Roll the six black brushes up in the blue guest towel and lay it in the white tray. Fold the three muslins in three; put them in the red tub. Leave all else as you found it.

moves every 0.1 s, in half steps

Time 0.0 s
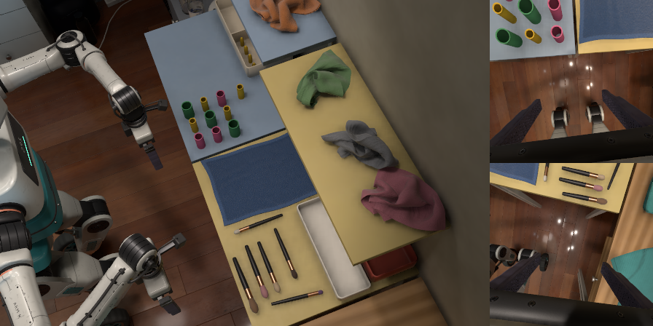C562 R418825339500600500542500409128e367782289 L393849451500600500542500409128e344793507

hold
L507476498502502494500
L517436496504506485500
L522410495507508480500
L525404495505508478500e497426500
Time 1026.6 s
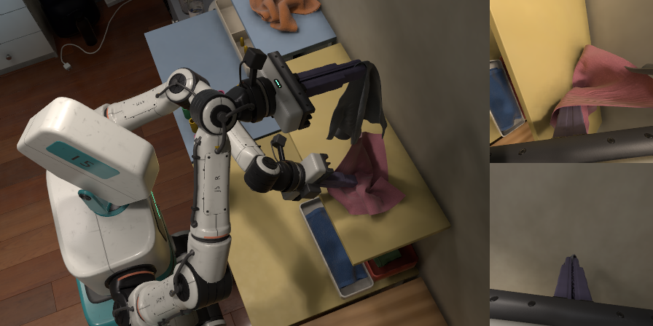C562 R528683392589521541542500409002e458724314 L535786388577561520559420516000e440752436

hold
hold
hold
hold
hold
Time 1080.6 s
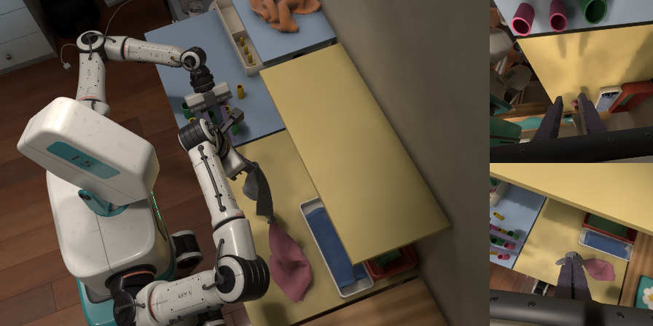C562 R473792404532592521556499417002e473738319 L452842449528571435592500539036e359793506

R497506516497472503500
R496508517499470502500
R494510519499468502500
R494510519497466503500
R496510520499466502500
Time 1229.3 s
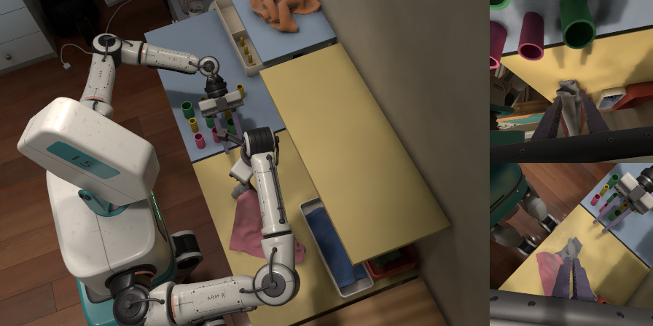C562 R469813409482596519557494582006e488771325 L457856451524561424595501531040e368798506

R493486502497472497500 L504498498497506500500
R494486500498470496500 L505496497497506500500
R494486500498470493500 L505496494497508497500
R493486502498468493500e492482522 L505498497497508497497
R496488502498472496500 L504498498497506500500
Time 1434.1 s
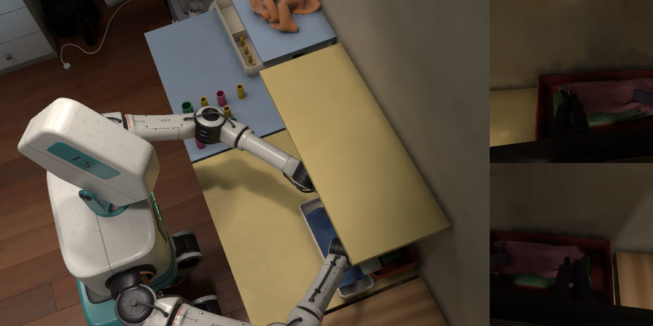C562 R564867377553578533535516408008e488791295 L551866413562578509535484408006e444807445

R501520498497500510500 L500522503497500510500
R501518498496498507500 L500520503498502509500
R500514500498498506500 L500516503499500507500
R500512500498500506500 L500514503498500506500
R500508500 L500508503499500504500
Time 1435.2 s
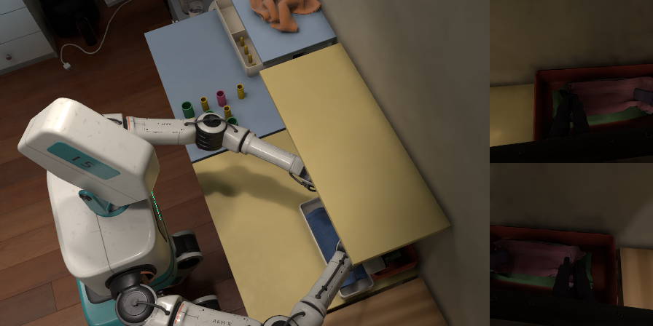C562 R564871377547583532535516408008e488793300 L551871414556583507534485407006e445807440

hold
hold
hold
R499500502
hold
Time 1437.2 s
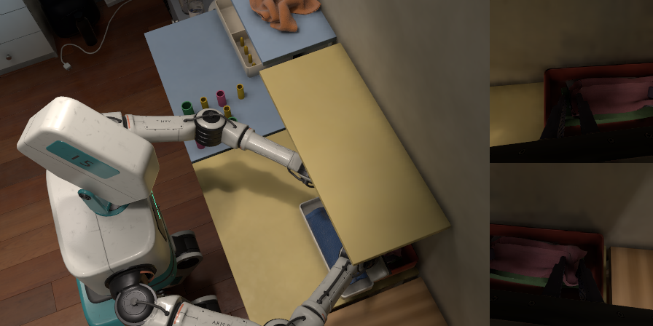C562 R566872372547583530535514407024e488792298 L549872418555583509535486407022e444807443

R506500484 L496498515
R504500485498500499500 L495500512502500501500
R503500490 L496500507
R504500493498500499497 L498500506
hold
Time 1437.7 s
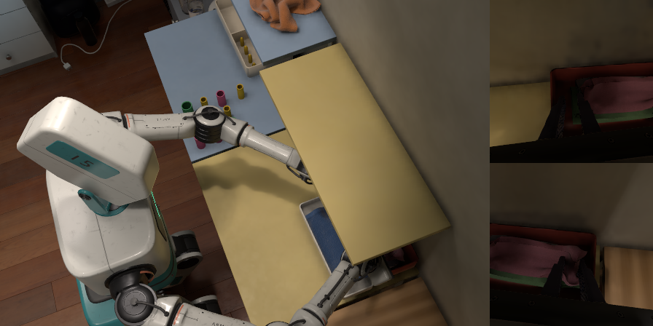C562 R568872369547583529535512407027e488792296 L548871421554583509535488407025e444807446

hold
R500500500500500500490
hold
R500500500500500500510
hold
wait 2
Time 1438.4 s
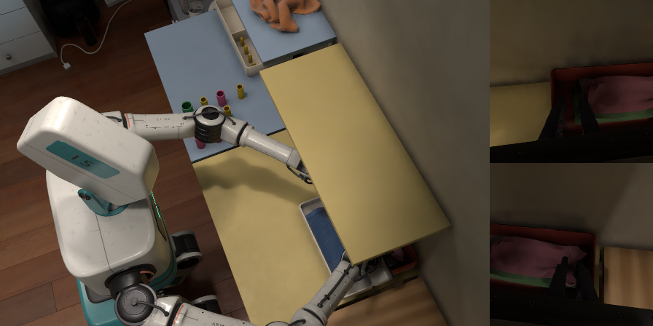C562 R568872369548583529535512407016e488792296 L548871421554583509535488407025e444807446

hold
hold
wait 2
R500498500 L500498500501500498500
R500496500 L500496500
R500490500501500498500 L500492500
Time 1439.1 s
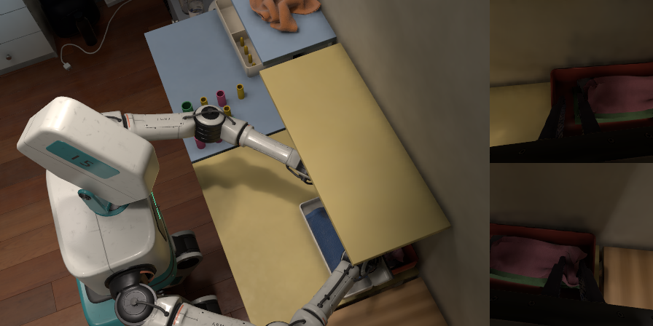C562 R568871369548583529535512407026e488792296 L548871421555583510535488407025e444807446

R500488497 L500488500501500498500
R501484496501500496500 L500484500501500496500
R501480498502502494500 L500480500502500494500
R501478498502502494500 L500478500502500494500
R501476498502500494500 L500476500502498494500
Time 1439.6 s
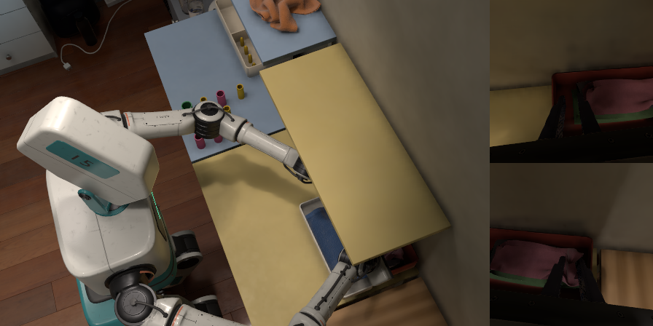C562 R568867368551581530535512407026e487790293 L548867421558581511535488407025e443806449

R501474498504500493500 L500474500504498493500
R501474498504502493500 L500474500502500491500
R500474500502502491500 L500474500502500491500
R499476502503502490500 L502476501503498490500
R500476500503500490500 L500478500505498491500
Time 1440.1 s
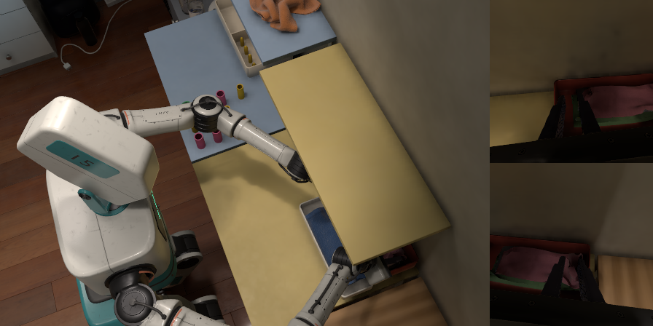C562 R568860368558575531534512407026e485789289 L548859421564575514535488407025e443804453

R501478498505500491500e495490485 L502480501504498493500
R502482501504502493500 L502482501504500493500
R500488500502502494500 L500486500502500494500
R500492500501500496500 L500490500501500496500
R501494498 L500494500
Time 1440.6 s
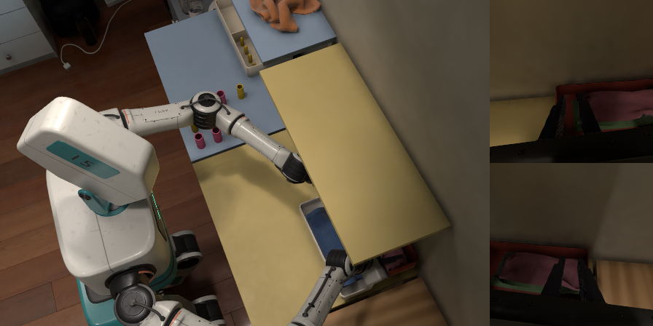C562 R568855368562571533535513407026e484787286 L548855421568571517535488407025e442803455

L500498500501500498500
hold
L500500500
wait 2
R499502502
R500506503
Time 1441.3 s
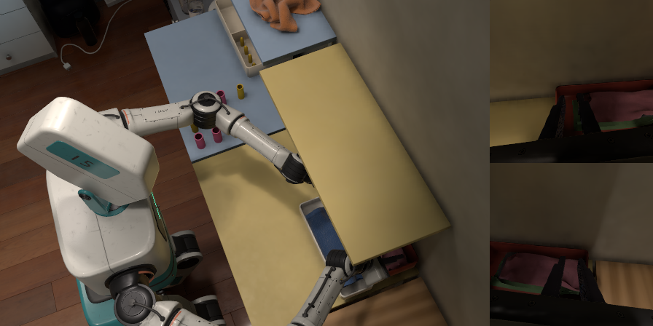C562 R568855368563571533535512407026e484787286 L548855421569570517535488407025e442803455

R500510503497500503500
R502512501498500506500
R503516503498498506500
R502520504498498509500
R502524504498500509500
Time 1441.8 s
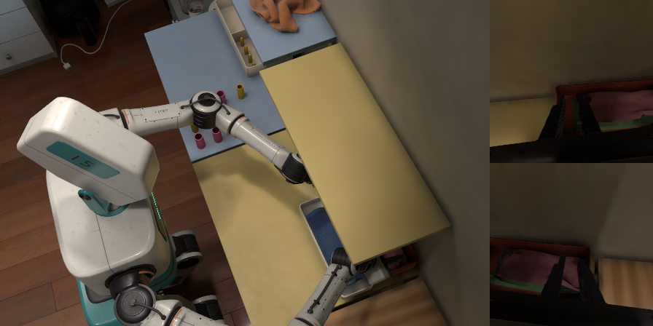C562 R569859369558575532535513407026e486788289 L548855421569570517535488407025e442803455

R502526504496500507500
R502528501495498509500
R500526503497498510500
R500526503498500509500
R499528502498500506500
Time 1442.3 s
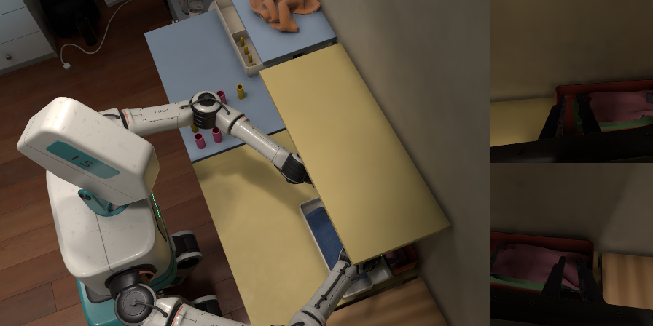C562 R569867369552580530535512407026e487790294 L548855421569570517535488407025e442803455

R499526502498498506500
R502522501498498506500
R500520503498500506500
R499516502e502502510
R498510499499500502500e504498508
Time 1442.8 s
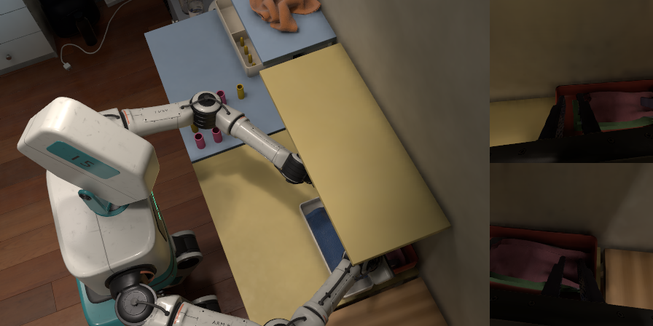C562 R569872370548583529535512407026e488793298 L548855421569570517535488407025e442803455

R500506500
R500506500
hold
hold
R497502500500500503500
R494498498
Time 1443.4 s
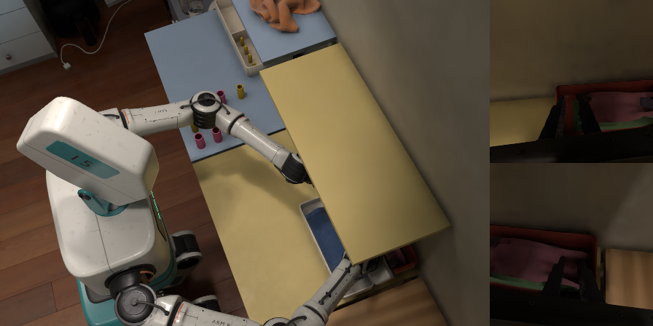C562 R569873370547583529535512407026e488792298 L548855421569570517535488407025e442803455

R491494498497500503500
R488494495495500503500
R484496497495500506500
R484498494495498506500
R484498494495498506500
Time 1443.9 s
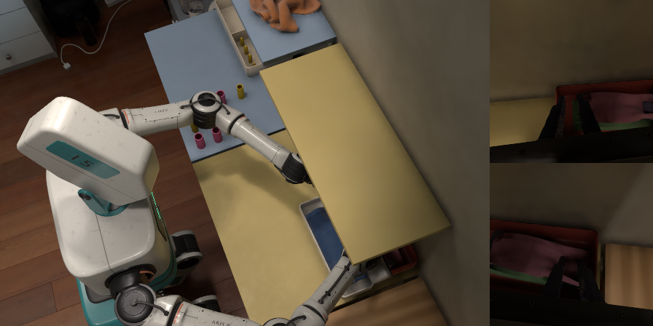C562 R565872369544586526535510407026e488791298 L548855421569570517535488407025e442803455

R482500493496500507500
R483502496496500507500
R487504494498500506500
R490502497499500504500
R493502496497500503500
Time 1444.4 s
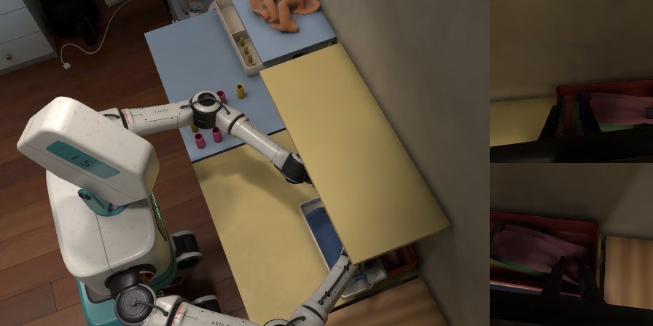C562 R561872367539589523535509407026e488790297 L548855421569570517535488407025e442803455

hold
hold
hold
R500498500
R500494500501500498500
R503488500504500495500
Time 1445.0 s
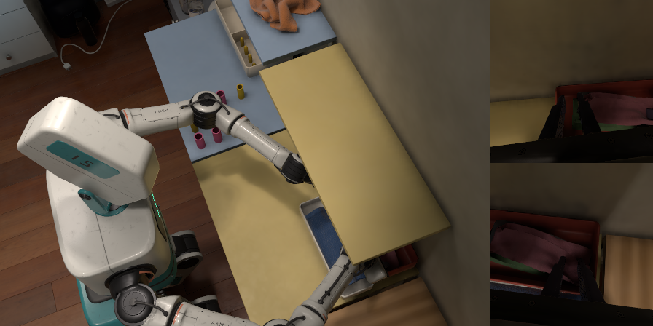C562 R561871367539589523535509407026e488790297 L548855421569570517535488407025e442803455

R503484500504500493500
R504478501504500493500
R504474501505502491500
R507472501506502490500e496486483
R507472501506500487500e496488480
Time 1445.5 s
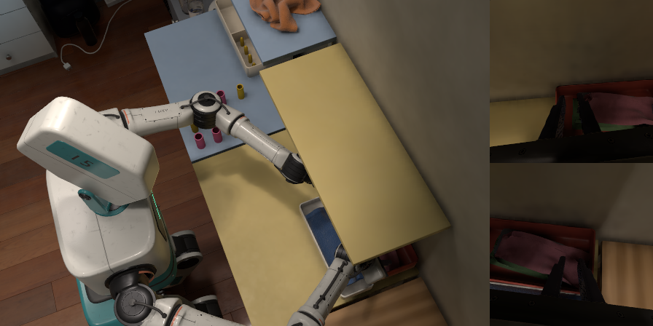C562 R562865367546585526535510407026e487787292 L548855421569570517535488407025e442803455

R510474501506502487500e493490481
R510474501506502487500
R512476502506502487500
R512478502508502488500
R512482502508500488500
